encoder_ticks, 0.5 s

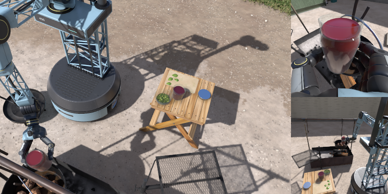R joints -6 72 8 105 151 56 -92, 795 290 651, 68 58 -46, 62 -78 -6, 85, tips 0 -56 176, 30 51 178, 0 53 178, -30 51 178. Torso joints 475. Camera 1015 889 1937, -53 -17 -83, -41 91 7
1980,2863,2143,3242,3765,2682,1001,85,0,-56,176,30,51,178,0,53,178,-30,51,178,475

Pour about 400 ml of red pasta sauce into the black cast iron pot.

2009,2767,2187,3255,3673,2366,1168,70,0,-25,171,30,34,176,0,34,176,-30,34,176,475
